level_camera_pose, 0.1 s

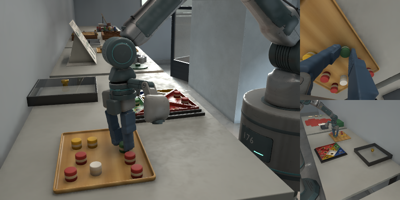R -61 365 674, 6 100 -6, 75 -9 -65, 26. Base. Camera 394, 0 33 94, 100 0 0
R485591419506600494575491435026 B500500500

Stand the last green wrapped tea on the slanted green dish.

R485588419506600494575491435020
